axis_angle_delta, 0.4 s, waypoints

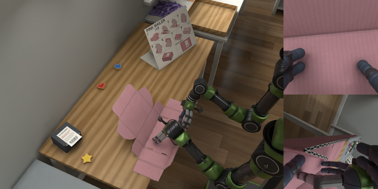R 473 -58 851, -2 87 -50, -45 44 78, 79, tips 0 -49 145, 12 48 147, -12 48 147. L 570 17 802, 47 -4 -88, -17 -98 -5, 81, tips 0 51 145, 12 -48 147, -12 -47 146. Base. Camera 291 892 2156, 27 -61 -75, -91 -41 0

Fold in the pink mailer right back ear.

right position: 2.5 -5.6 0.8; rotation: 0.06 -0.09 -0.99 5.4; gripper: 7.9; thumb: 0.0 0.1 0.0; index: 0.0 0.0 0.0; middle: 0.0 0.0 0.0
left position: 0.1 0.2 -1.1; rotation: -0.85 0.45 -0.28 1.1; gripper: 8.6; thumb: 0.0 -0.1 0.0; index: 0.0 0.0 0.0; middle: 0.0 -1.2 0.1
